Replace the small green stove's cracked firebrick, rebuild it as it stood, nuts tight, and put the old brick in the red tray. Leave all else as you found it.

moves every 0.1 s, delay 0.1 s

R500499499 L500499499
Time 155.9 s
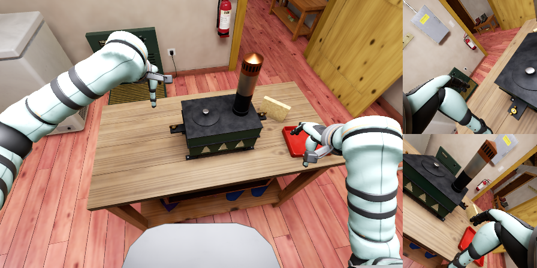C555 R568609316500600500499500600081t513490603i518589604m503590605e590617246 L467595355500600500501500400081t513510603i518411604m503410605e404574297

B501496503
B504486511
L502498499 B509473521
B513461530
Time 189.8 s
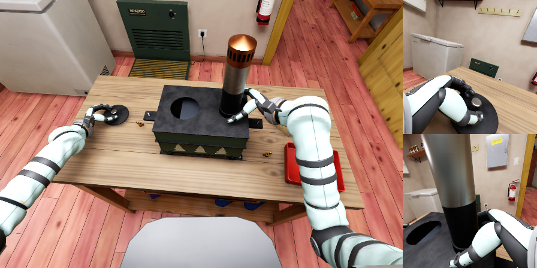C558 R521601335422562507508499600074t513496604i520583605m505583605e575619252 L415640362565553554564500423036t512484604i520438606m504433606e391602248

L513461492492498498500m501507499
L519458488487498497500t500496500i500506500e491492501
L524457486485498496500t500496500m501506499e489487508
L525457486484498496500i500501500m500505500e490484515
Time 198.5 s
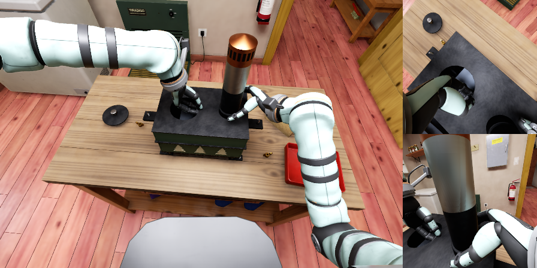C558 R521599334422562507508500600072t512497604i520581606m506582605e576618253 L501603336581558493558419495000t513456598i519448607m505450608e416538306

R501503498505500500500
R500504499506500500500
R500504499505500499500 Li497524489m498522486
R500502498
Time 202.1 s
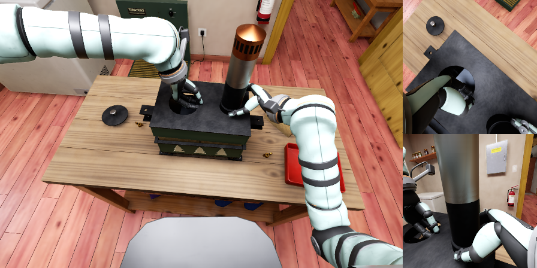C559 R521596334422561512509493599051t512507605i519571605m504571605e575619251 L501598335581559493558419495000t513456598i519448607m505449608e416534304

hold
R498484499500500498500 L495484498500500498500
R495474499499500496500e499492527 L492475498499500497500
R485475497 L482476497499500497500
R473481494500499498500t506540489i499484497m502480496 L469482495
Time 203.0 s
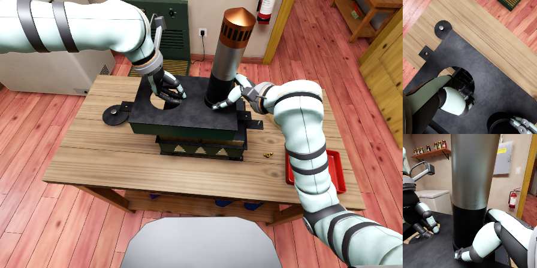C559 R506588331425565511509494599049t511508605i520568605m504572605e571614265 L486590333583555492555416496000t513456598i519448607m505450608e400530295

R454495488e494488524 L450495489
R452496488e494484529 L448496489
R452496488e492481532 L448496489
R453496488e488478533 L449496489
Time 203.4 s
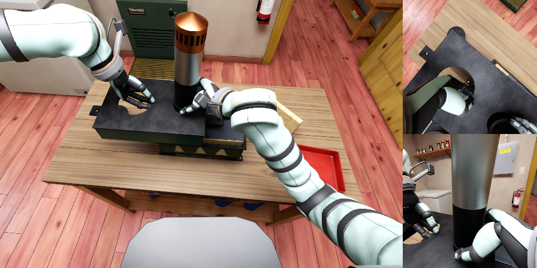C559 R485588327425565511509494599049t511508605i520568605m505572606e567608276 L465590329583555492554416496000t513456598i519448607m505450608e385530281

R454496487e483475533 L450495489
R454496487e479472532 L451495488
R454496488e472475525 L450495488
R454495488e464483513 L450495489
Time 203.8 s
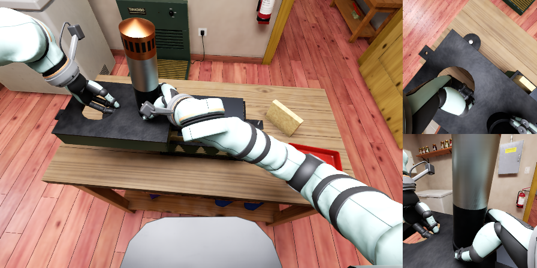C559 R463588323425565511509494599049t511508605i520568605m505572606e556598288 L444590324583555492554416496000t513456598i519448607m505450608e376528266

R454496488t506539489i497483497m501479495e459489504 L450495489
R454496488e461483505 L450496489
R455501487e467472512 L452501489
R459508488e472466515 L456508490
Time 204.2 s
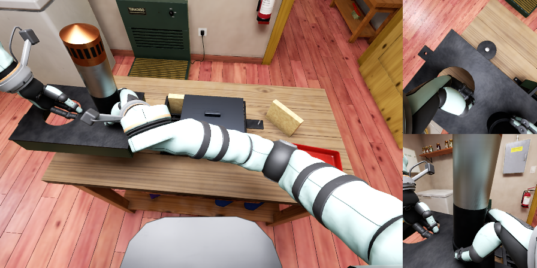C559 R442588319425565511509494599049t512508605i520568605m505572606e540590292 L422590321583555492554416496000t513456598i519448607m505450608e372526254

R472521491e482470514 L468520492
R485531494e491476512 L481531495
R496537497e496480511 L493537497
R503539499e498489506 L499538498
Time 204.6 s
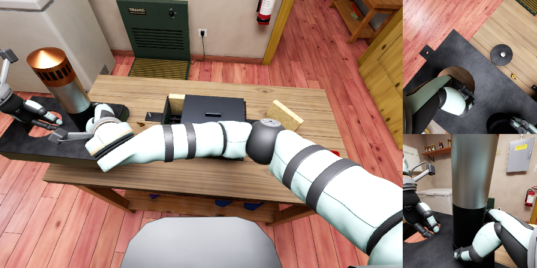C559 R430598316425565511509493599049t513508605i520568605m505572606e535581296 L411601318584554492554416497000t513456598i519448607m505450608e372528252

R505540499e498502498 L500538498
R504539498e498515490 L500537498
R503533497e498517488 L499531497
R503527497e497512491 L499524497
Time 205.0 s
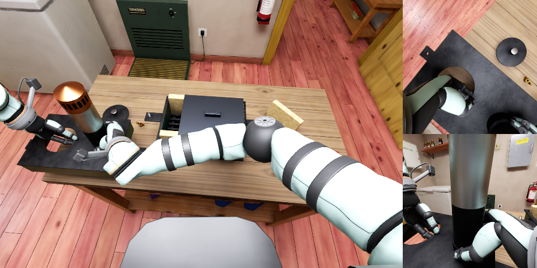C559 R430618316425565511509493599049t512508605i520568605m505572606e534582294 L410620318584554492554416497000t513456598i519448607m505450608e372536258

R504519498e497507494 L500516498
R504512498e498505496 L500510499
R504509498e498506495 L500508499
R504510499t504530493i498487498m500484496e499507494 L500507498
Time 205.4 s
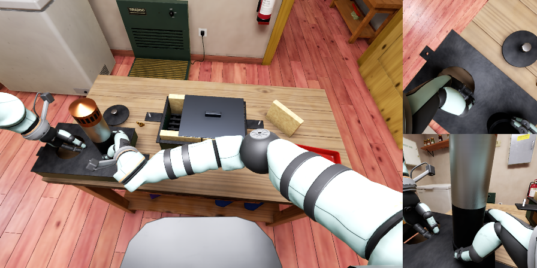C559 R430628316425565511508494599049t512508605i519568605m505572606e533587291 L410631318584554492554416497000t513456598i519448607m505450608e373542261

R504506499t501511499i499496499m500494499e499505496 L500501499
Rt499500500i499501500m499500500
Rt498498500i499500500m499501500
Rt498498499i498501500m499501500
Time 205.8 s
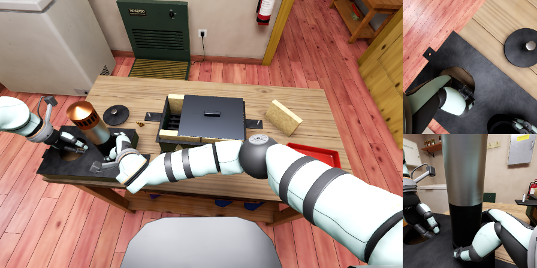C558 R429631317424565511508493599053t514507605i521571605m505574605e533589291 L409633319583555492555416496000t513457599i519449606m505450608e372544263

Rt499498499i498500500m500502500
Rt499495499i499503500m500505500 Li497522490m499522486
Rt499490500i500510500m500512500
Ri500512500m500515500
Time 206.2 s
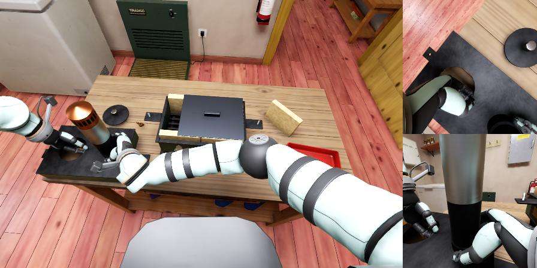C558 R429631317425565511508493599061t513502604i520575605m505576605e533589290 L409633319583555492555416497000t513457599i520449606m505450608e372543263

Rt500496500i500506500m500513499
Ri500499500
Rt500502500m500497500
Ri500498500m500494501
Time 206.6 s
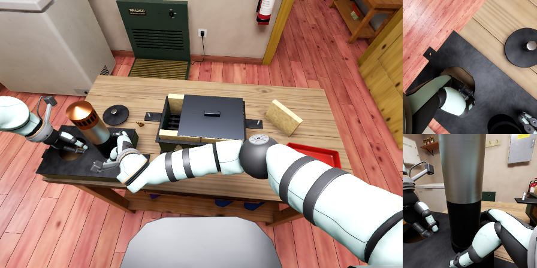C558 R430632317425565510508494599078t513496604i520583605m506590605e533589290 L409633319583555492555416497000t513457599i520450606m505451608e372543263

Rm500494501
Rm500495500
Rt499499500i500502500 Lt503484490i496520491m499520487
R506496498501500502500 Lt502488494i497518493m499518490
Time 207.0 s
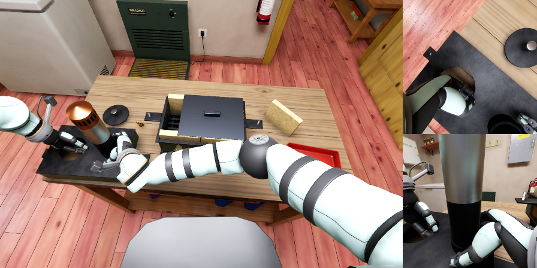C558 R430632317425565510508494599072t513497604i520581605m506583605e533589290 L409633318583555492555416497000t514457599i521450606m505451608e372543263

R513493497502500504500e516510500 L501497499t502491496i496516494m499516491
R518490497e522514499 Lt501493497i495514495m500514492
R522486497501500502500t500505500i500497500m500497500e524514498 Lt501494498i496513495m500513493
R524482497500500500500t500510500i500492500m500491500e525514495 L501496499t502495498i498512496m501512494
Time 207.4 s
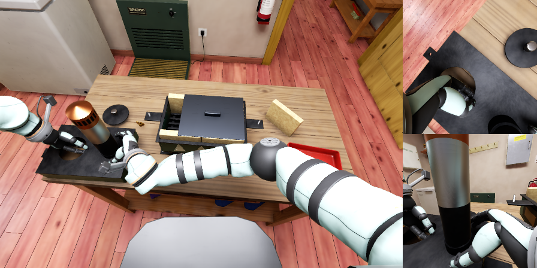C559 R437627316422562512509492599072t513497604i520582605m506582605e542594290 L409633318583555492555416497000t514459600i520450606m506451608e372543262

R525478497500500498500t500514500i500488500m500488500e523509498 Lt501496498i498511496m499511494
R528470499499500492500t500513500i500489500m500488500e519497507
R530463501498500487500t500513500i500489500m500488500e515489513 Lt501497499m498510495
R531459502497501485500t500511500i500489500m500488500e510486513 Lt501496499
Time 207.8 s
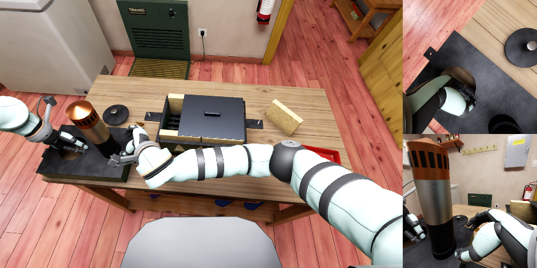C559 R447617316428569511508493599046t513511604i520570606m506569605e550596290 L409633318583555492555416497000t514459600i521449606m507451608e372543263

R532459502497501484500t500501500i500499500m500499500e507480516 Lt501497500
R534462503498500483500t501505499i500498499m500498499e507478517 Lt501496499i498510497
R537467505498500482500t500502500i500495500m500497500e507482514 Lt501497499
R542476508497501482500i500495500e511485511
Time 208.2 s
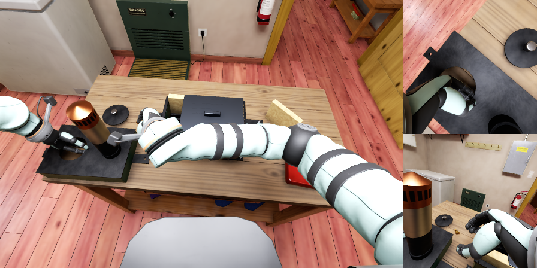C559 R462602317447584508507495600033t513518604i520564605m506563605e555588297 L409633318583555492555416496000t514459600i521449607m505450608e372543263

R545484511497501483500i500496500e516486509 Lm500510495
R546491513497501483500t500504500e521487508 Lt501496498
R546497515497501483500t500501500e523487507
R547499515497501483500t500503500i500498500m500498500
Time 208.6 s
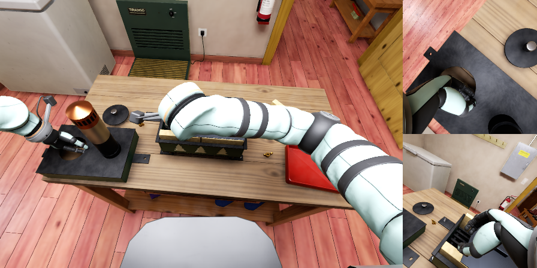C559 R485597324473596504507498600025t513521604i520559605m506559605e566581301 L409633318583555492555416496000t514459600i521449607m506450608e372543262

R547498515497501484500t500499500i500499500m500499500
R546499516497501484500
R543501516498501484500i500501500m500501500
R529506515499501490500
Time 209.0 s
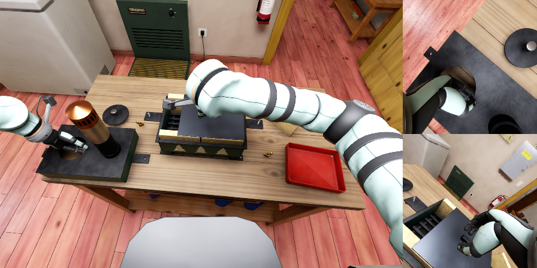C559 R503597330494600501508500600025t513521604i520558605m506558605e575576302 L409633318583555492555416496000t514459600i521449607m506450608e372543262

R513511513
R505508508500500499500
hold
hold
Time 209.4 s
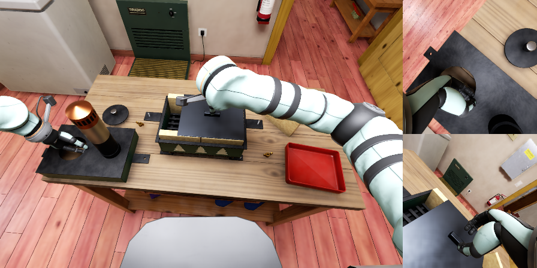C559 R509601335500600500509500600026t513520604i520559605m506559605e579576301 L409633318583555492555416496000t514459600i521449607m506450608e372543262

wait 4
R501498498 Lt501495498i497511496m499509496
hold
R502498498
hold
R501498498
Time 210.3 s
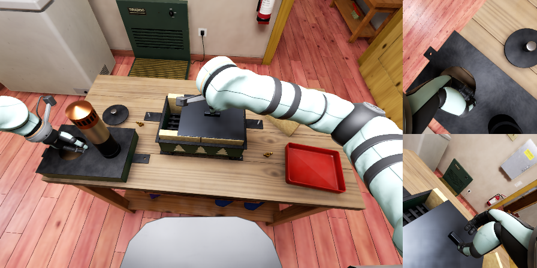C559 R509601335500600500509500600026t513520604i520559605m506559605e579576301 L409633318583555492555416496000t514459600i520449607m507450608e372543262

R501499498
R501504498
R501510498500499500500
R501511498
R502510498
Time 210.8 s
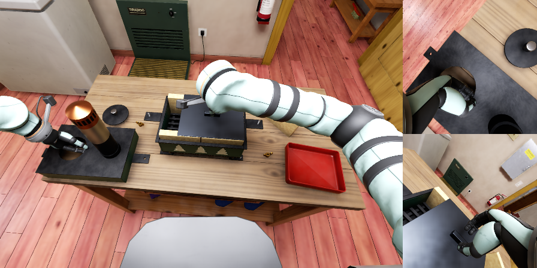C559 R509603335500600500508500600026t513520604i520559605m506559605e579578300 L409633318583555492555416496000t514459600i520449607m507450608e372543262

R502509498
R501508499
R501504499
hold
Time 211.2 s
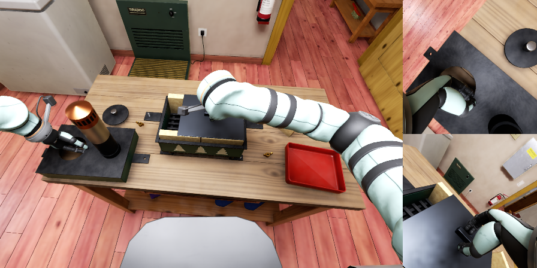C559 R509609335500600500508500600026t513520604i520559605m506559605e580581299 L409633318583555492555416496000t514459600i520449607m507450608e372543262

R501499498
Rt500502500i500498500m500497500
Rt500504500i500496500m500495500
hold
Rt500504500i500495500m500495500
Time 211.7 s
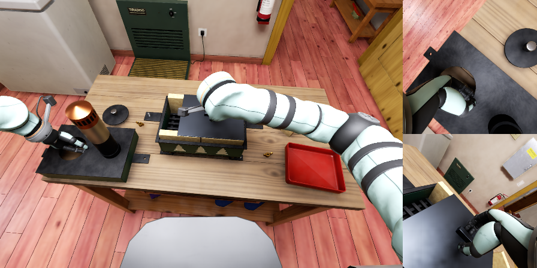C559 R509609335500600500508500600021t513522604i520557605m506555605e580581299 L409633318583555492555416496000t514459600i520449607m507450608e372543262

Rt500504500i500495500m500495500
Ri500495500m500495500
Rt500504500i500495500m499500500
Rt500504500i500495500m500501500 Li499510497
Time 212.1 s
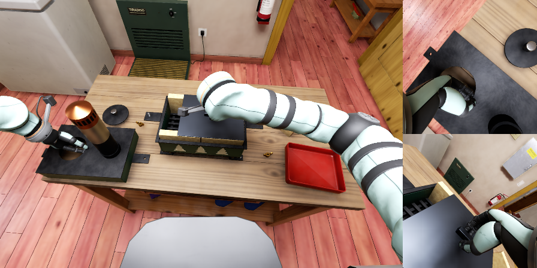C559 R509609335500600500508500600013t513526604i520552605m506551605e580581299 L409633318583555492555416496000t514459600i520449607m507450608e372543262

Rt500504500
Rt500501500i500499500m500499500
Rt500507497i499495498m500495498
Rt501515494i498491496m499492496
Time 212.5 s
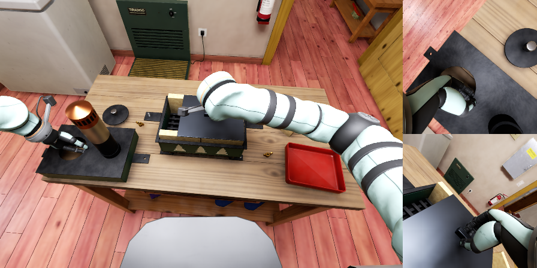C559 R509608335500600500508500600010t513528605i520550606m505551605e580581299 L409633318583555492555416496000t514458600i521449607m507450608e372543262

Rt502520491i498488495m499490495
R502497499t502519492m499492496
R502494499
R501490499
R501485498e497496502
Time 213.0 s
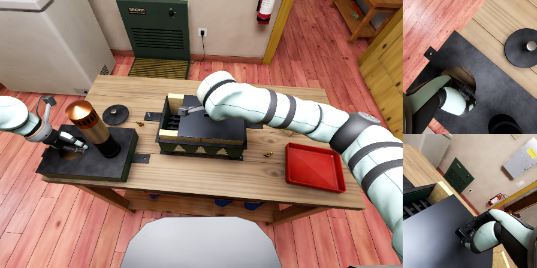C559 R509608334500600500508500600006t513530604i520549605m504549604e580580299 L409633318583555492555416497000t514458600i521449607m507450608e372543262

R501480498
R502479499
R511478505500501500500
R522481511
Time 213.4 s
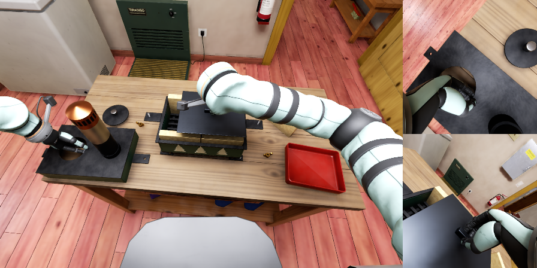C559 R509603335500600500508500600006t513530604i520549605m504549604e579578300 L409633318583555492555416496000t514458600i521449607m507450608e372543262

R533489518
R542495523
R546497525
R546497525
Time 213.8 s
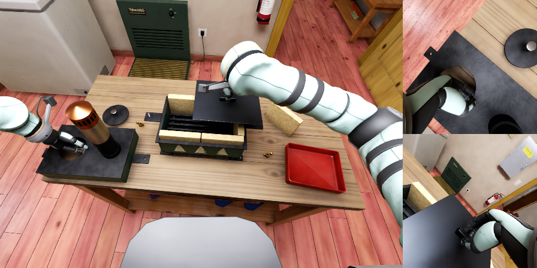C559 R522599343500600499509501600006t513530604i520549605m504549604e589576297 L409633318583555492555416496000t514458600i521449607m507450608e372543262

R546497525
R545497525
R545496525
R545496525
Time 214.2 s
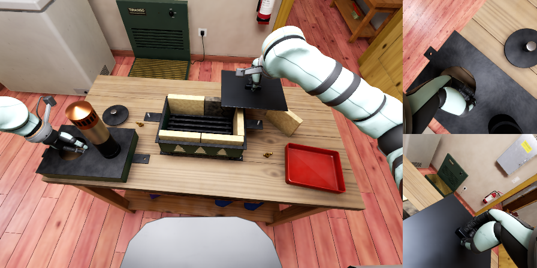C559 R542599355500600499508501600006t513530604i520549605m504549604e601575291 L409633318583555492555416496000t514458600i521449607m507450608e372543262

R546497526
R546497525
R545497525
R544497525
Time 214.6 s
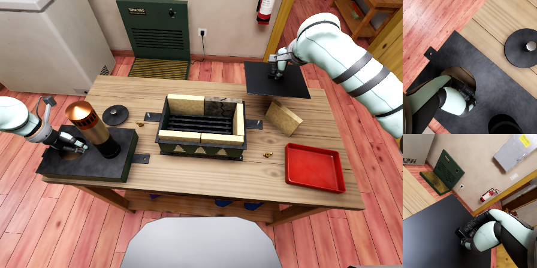C559 R562600367500600499508501600006t513530604i520549605m504549604e607572287 L408633318583555492555416496000t514458600i521449607m507450608e372543262

R544498525 Lt501496498i497511496
R543501523
R539513518
R533528511
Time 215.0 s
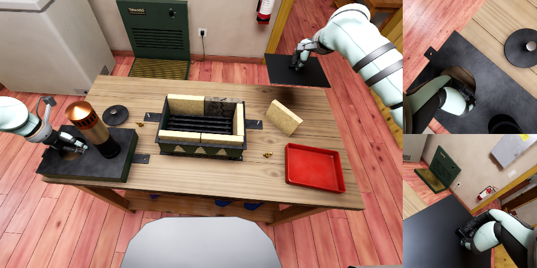C559 R581601379500600499508501600006t513530604i520549605m504549604e608570288 L408633318583555492555416496000t514458600i521449607m507450608e372543262

R524539503
R516543498
R515544496
R516542496
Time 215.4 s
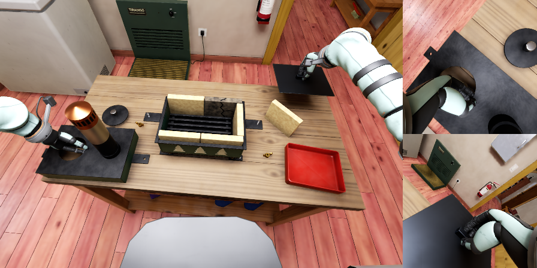C559 R594621382500600500508500600006t513530604i520549605m504549604e606577285 L408633318583555492555417496000t514458599i521449606m507450608e371543262

R518537496
R518534496
R511525497
R502519497t502514495i498491497m500494498
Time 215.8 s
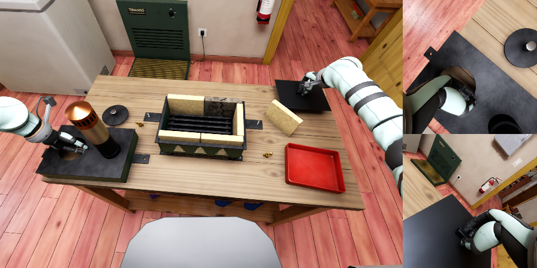C559 R602638381500600500509500600006t513530604i520549605m504549604e603582285 L408633318583555492555417496000t514458599i521449606m507450608e371543262

R498509498t501505498i499497499m500498499
Rt500499500i500501500m500501500
Rt500499500i500502500m500502500
Rt500499500i500502500m500502500
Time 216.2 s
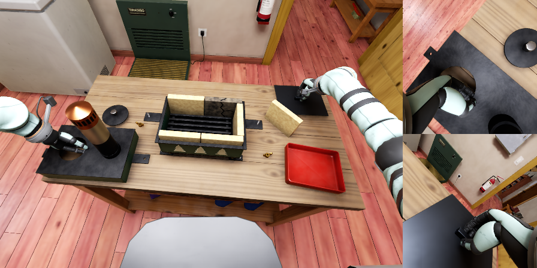C559 R603642382500600500509500600009t512528604i520550605m504550605e601583286 L409633318583555492555416496000t515458599i521449606m507450608e372543262

R500499498t500498500i500502500m500502500
Rt500494500i500506500m500506500
Rt500493500i500507500m500506500
hold
